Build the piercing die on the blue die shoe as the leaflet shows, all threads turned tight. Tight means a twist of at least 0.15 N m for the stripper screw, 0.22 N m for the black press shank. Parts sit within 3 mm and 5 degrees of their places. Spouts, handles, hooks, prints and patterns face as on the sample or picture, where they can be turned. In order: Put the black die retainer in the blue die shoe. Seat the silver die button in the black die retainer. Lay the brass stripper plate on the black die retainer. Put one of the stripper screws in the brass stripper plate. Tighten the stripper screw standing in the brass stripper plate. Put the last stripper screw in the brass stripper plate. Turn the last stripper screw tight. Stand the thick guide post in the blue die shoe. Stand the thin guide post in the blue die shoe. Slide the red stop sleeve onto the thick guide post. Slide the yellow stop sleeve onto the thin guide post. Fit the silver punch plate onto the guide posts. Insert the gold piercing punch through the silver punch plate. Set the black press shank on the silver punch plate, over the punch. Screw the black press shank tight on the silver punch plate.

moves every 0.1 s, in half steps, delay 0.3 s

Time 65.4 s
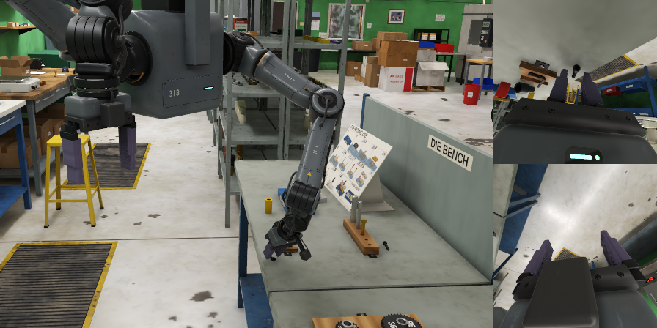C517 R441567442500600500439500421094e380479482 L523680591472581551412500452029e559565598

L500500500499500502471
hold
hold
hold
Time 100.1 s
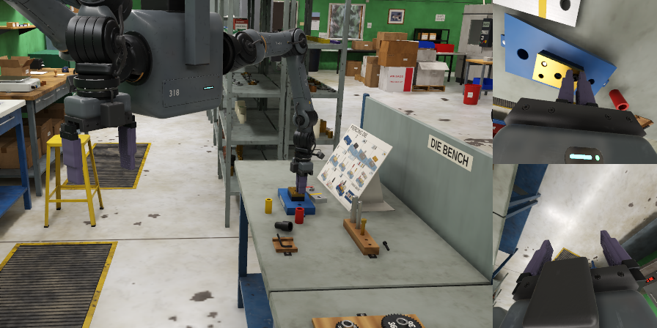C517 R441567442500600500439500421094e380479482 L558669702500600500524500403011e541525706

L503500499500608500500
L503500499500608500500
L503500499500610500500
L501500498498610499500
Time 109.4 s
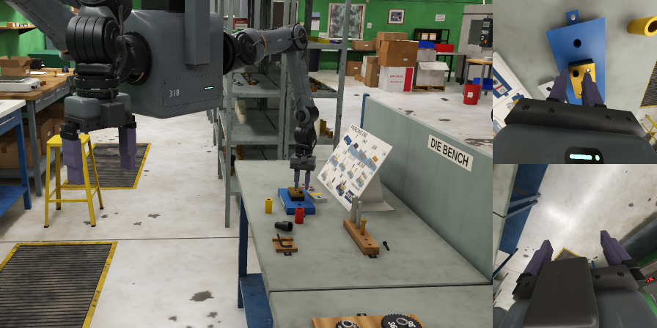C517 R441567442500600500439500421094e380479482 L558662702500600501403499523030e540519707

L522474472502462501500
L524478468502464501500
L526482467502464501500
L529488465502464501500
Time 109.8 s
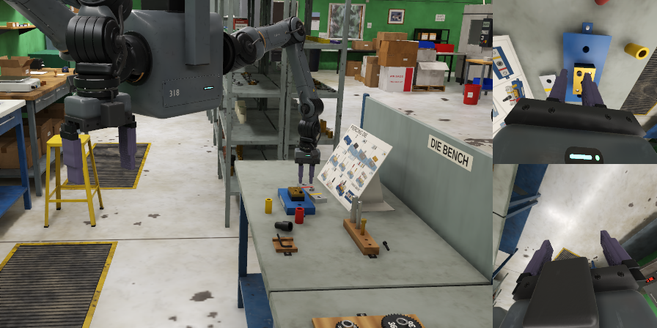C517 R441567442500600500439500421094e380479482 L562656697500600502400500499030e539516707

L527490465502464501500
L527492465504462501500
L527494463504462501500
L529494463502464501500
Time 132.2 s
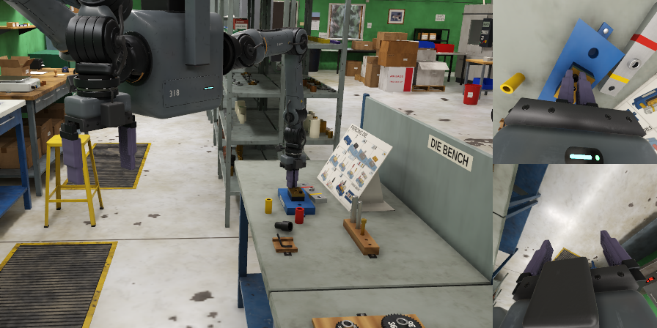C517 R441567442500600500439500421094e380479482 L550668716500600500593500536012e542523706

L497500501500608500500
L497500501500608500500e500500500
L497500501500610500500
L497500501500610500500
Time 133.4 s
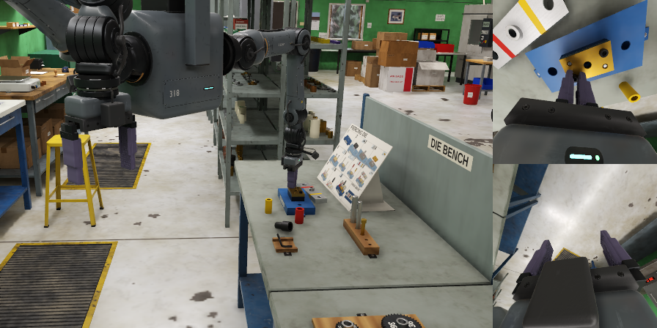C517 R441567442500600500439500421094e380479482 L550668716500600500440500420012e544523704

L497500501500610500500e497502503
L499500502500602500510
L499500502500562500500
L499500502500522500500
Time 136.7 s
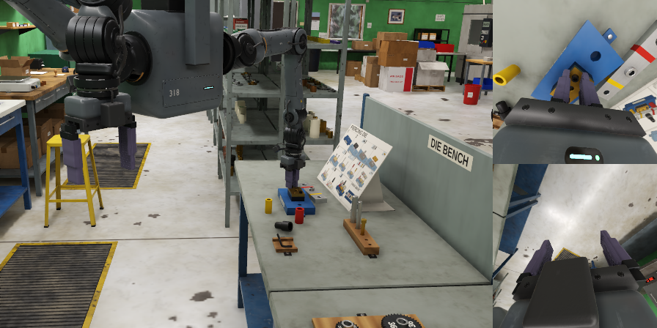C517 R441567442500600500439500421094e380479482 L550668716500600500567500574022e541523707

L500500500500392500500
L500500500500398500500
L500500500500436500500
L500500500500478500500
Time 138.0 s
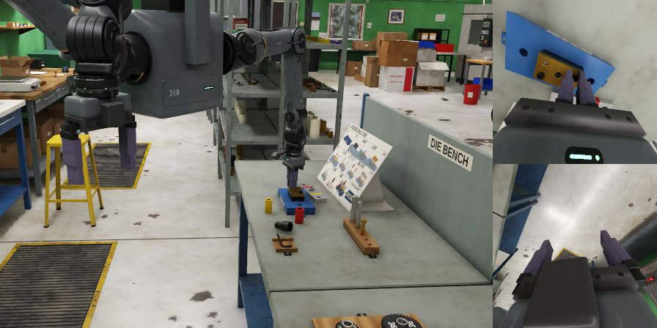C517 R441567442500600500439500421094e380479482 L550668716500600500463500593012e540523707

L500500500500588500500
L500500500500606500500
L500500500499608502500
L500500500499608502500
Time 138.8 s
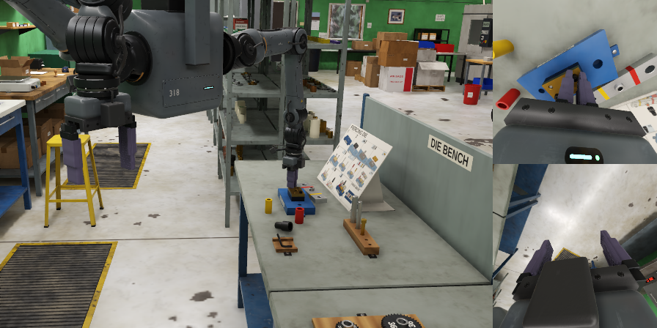C517 R441567442500600500439500421094e380479482 L550668716500600500563500577012e542523706

L500500500500610500500
L500500500500610500500
L500500500499608502500
L500500500499608502500
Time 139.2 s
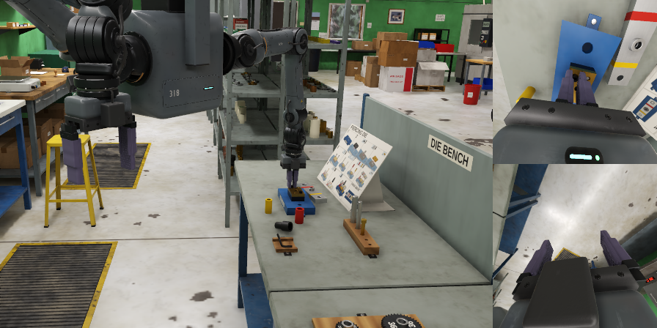C517 R441567442500600500439500421094e380479482 L550668716500600500600500506012e542523706

L500500500500610500500
L500500500500610500500
L500500500500608500500
L500500500500608500500
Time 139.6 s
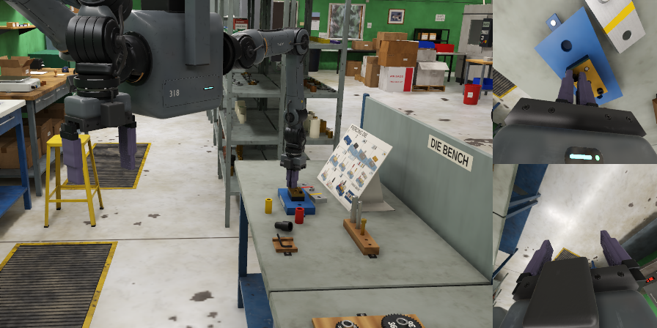C517 R441567442500600500439500421094e380479482 L550668716500600500564500423012e543523705

L500500500500610500500
L500500500500610500500e494500504
L500500500500610500500
L500500500499608502500
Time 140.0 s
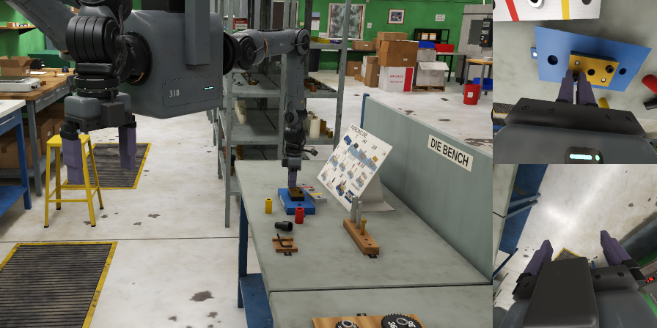C517 R441567442500600500439500421094e380479482 L550668716500600500497500400012e544523705

L500500500499608502500
L500500500500610500500
L500500500500610500500
L500500500500610500500
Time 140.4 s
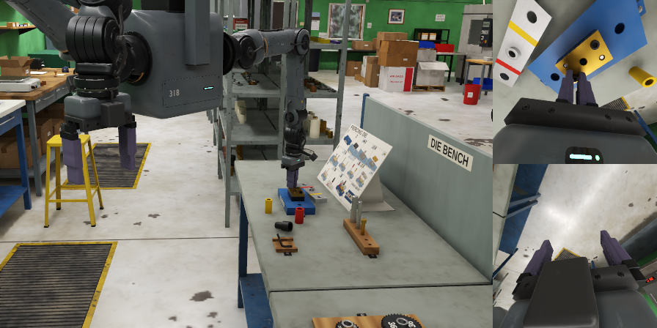C517 R441567442500600500439500421094e380479482 L550668716500600500418500442012e544523705

L500500500500600500510
L500500500500562500509
L500500500500522500500
hold
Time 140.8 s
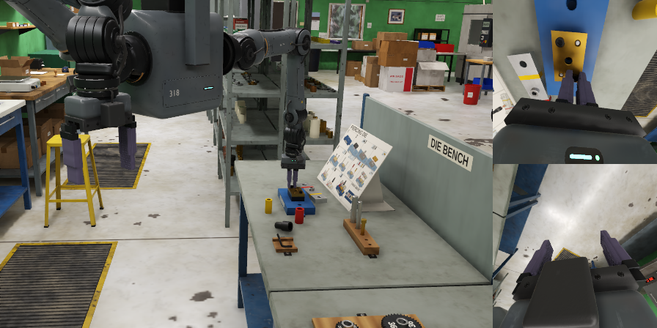C517 R441567442500600500439500421094e380479482 L550668716500600500401500511012e544523704

hold
hold
hold
hold
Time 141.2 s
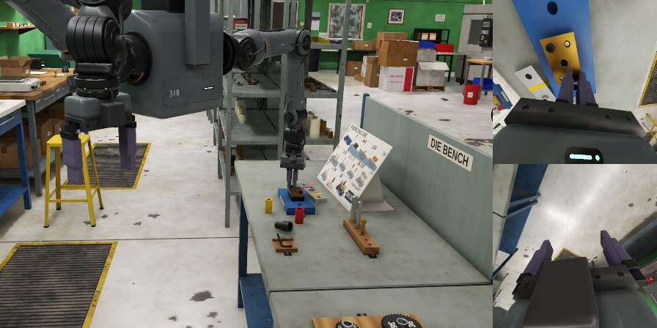C517 R441567442500600500439500421094e380479482 L550668716500600500404500529014e545523704

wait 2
L500500500500454500500
L500500500500408500500
L500500500500394500500
L500500500500392500500
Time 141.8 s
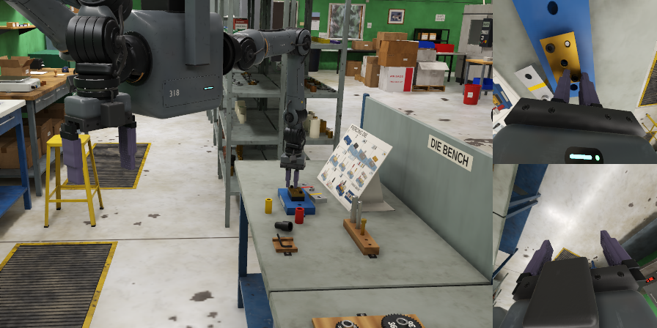C517 R441567442500600500439500421094e380479482 L550668716500600500403500524021e545523704

L500500500500390500500
L500500500500392500500
L500500500500392500500
L500500500500390500500
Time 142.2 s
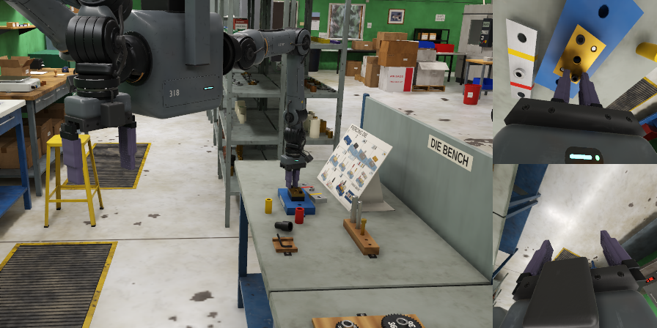C517 R441567442500600500439500421094e380479482 L550668716500600500416500446021e544523704

L500500500500390500500
L498500499500392500500
L501500498500392500500
L500500500500390500500
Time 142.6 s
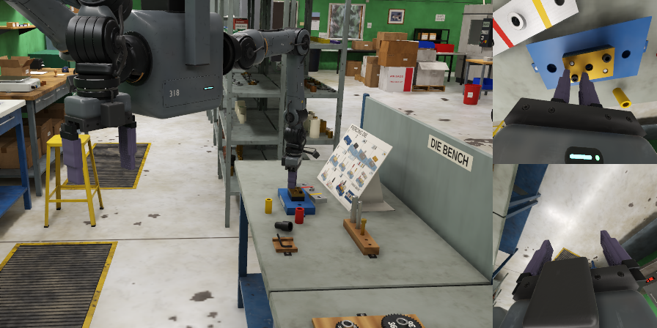C517 R441567442500600500439500421094e380479482 L550668716499600500482500402021e544523705

L500500500500390500500
L500500500500392500500
L500500500502392501500
L500500500502390501500
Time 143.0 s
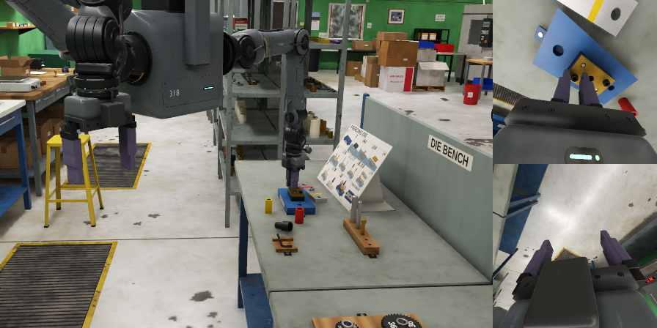C517 R441567442500600500439500421094e380479482 L550668716500600500560500420021e543523705

L500500500500390500500
L500500500500392500500
L499500502500392500500e492498506
L500500500500390500500
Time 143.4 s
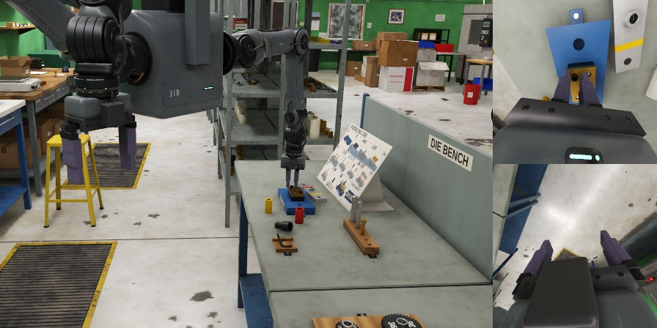C517 R441567442500600500439500421094e380479482 L550668716500600500600500491021e543523706

L500500500500390500500
L500500500500392500500
L500500500500392500500
L500500500500392500500
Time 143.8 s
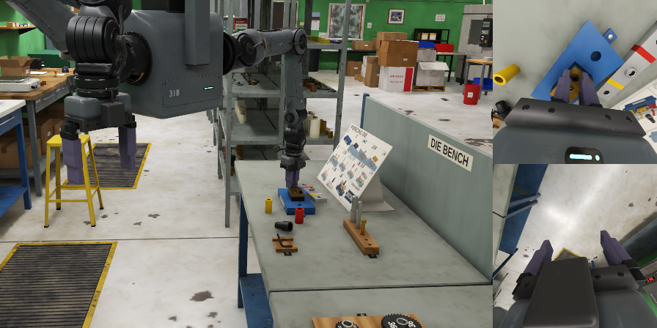C517 R441567442500600500439500421094e380479482 L550668716500600500574500567021e541523706

L500500500500390500500
L500500500500398500500
L500500500500436500500
hold
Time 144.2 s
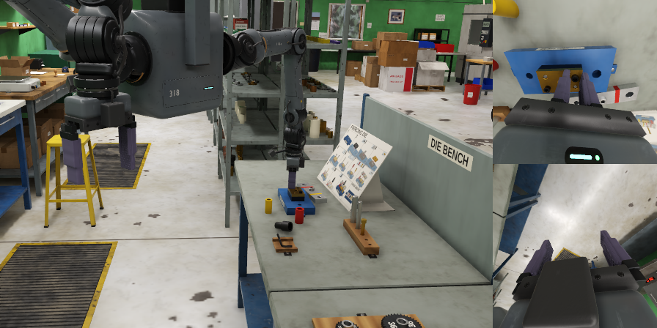C517 R441567442500600500439500421094e380479482 L550668716500600500502500600021e541523707

hold
L502500501500500500479
hold
hold
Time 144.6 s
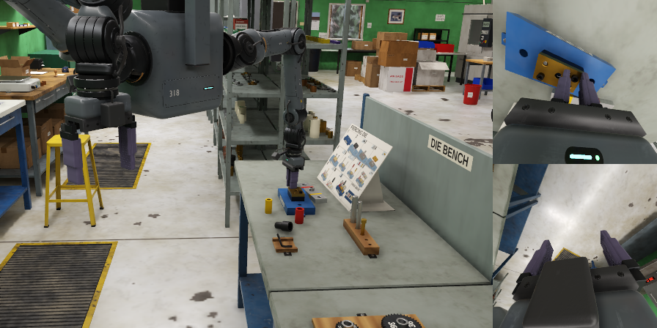C517 R441567442500600500439500421094e380479482 L550668716500600500463500593021e540523707

hold
hold
hold
L498500499500508500500
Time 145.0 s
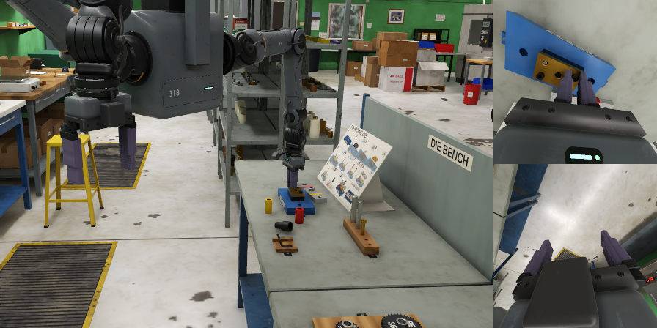C517 R441567442500600500439500421094e380479482 L550668716500600500463500593012e540523707

L498500499500546500500
L498500499500586500500
L500500500500606500500
L500500500500610500500
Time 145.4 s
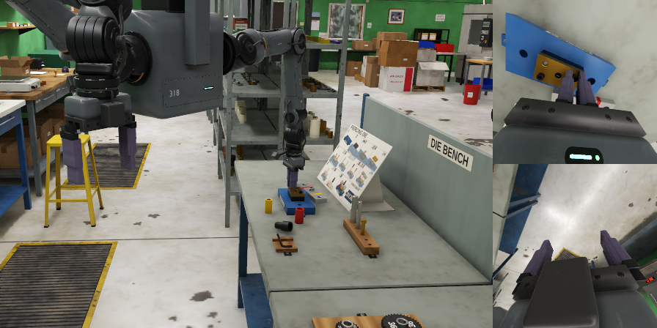C517 R441567442500600500439500421094e380479482 L550668716500600500470500595012e540523707

L500500500500610500500
L500500500500608500500
L500500500500608500500
L500500500500608500500
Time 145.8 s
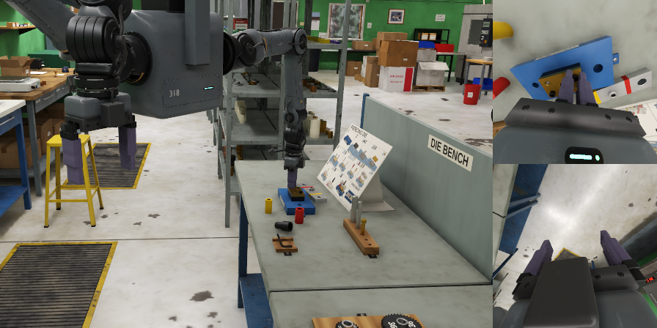C517 R441567442500600500439500421094e380479482 L550668716500600500546500589012e541523706

L500500500500610500500e497498501
L500500500500610500500
L500500500500610500500
L500500500500608500500
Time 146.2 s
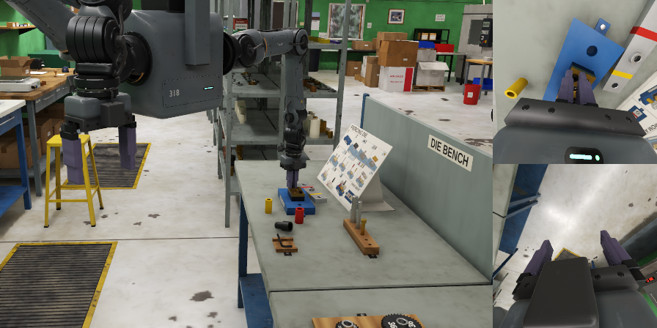C517 R441567442500600500439500421094e380479482 L550668716500600500597500526012e542523706

L500500500500608500500
L500500500500610500500
L500500500500610500500
L500500500500608500500
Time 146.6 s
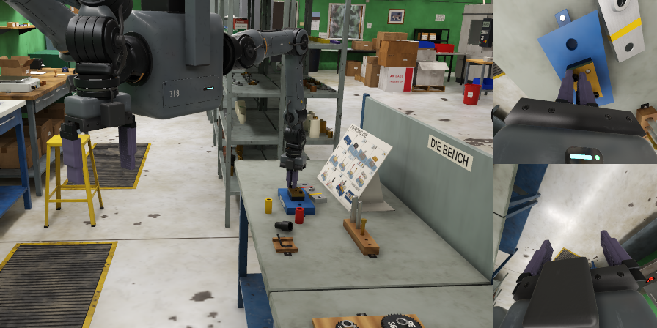C517 R441567442500600500439500421094e380479482 L550668716500600500585500447012e542523706

L500500500500608500500
L500500500500610500500
L500500500500610500500
L501500498500610500500
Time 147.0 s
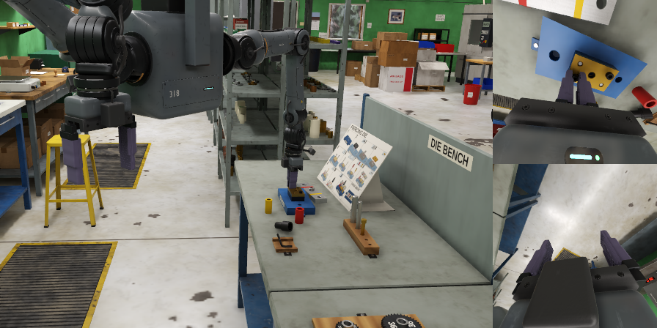C517 R441567442500600500439500421094e380479482 L550668716500600500508500400012e544523705

L501500498500608500500
L501500498500608500500
L501500498500610500500
L501500498500610500500e497502503
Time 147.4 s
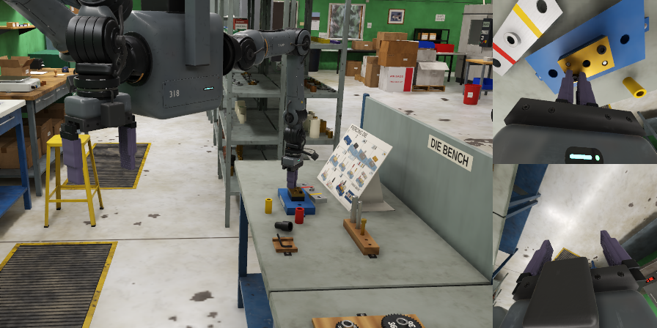C517 R441567442500600500439500421094e380479482 L550668716500600500440500420012e544524704

L501500498500608500500
L501500498500600500510
L501500498500564500509
hold
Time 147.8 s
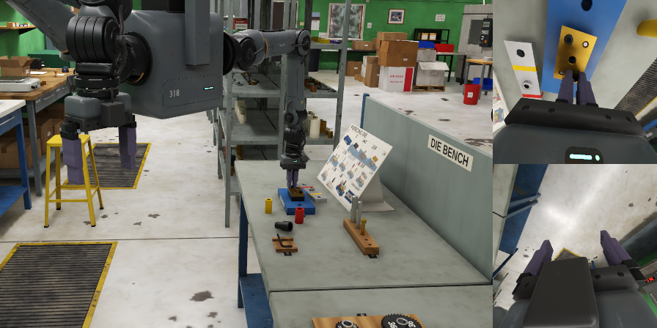C517 R441567442500600500439500421094e380479482 L550668716500600500400500500012e544524704

L500500500500504500500
hold
hold
hold
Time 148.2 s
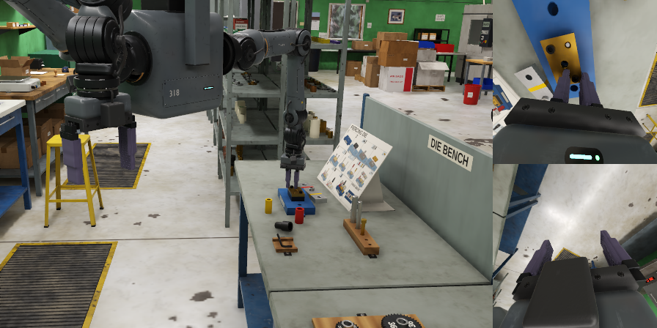C517 R441567442500600500439500421094e380479482 L550668715500600500404500529021e545524704

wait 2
L500500500500454500500
L500500500500408500500
L500500500500392500500
L500500500500390500500
L500500500500390500500
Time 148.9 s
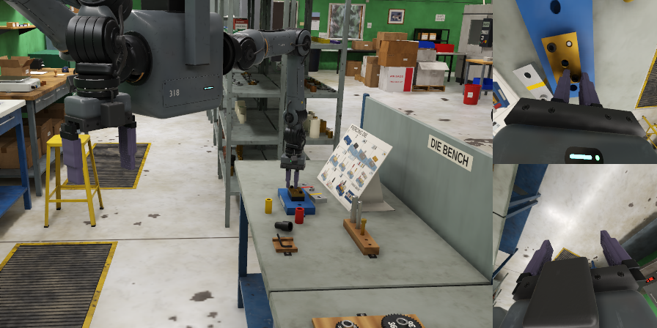C517 R441567442500600500439500421094e380479482 L550668716500600500400500505021e544524704

L500500500500392500500
L497500501500392500500
L500500500500390500500
L500500500500390500500
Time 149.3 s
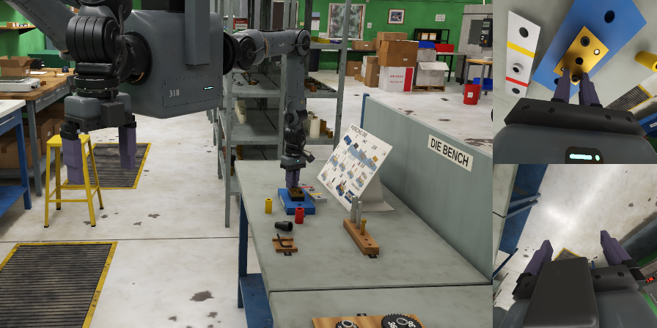C517 R441567442500600500439500421094e380479482 L550668716500600500422500438021e544524704

L500500500500392500500
L500500500500392500500
L499500502500390500500
L500500500500390500500
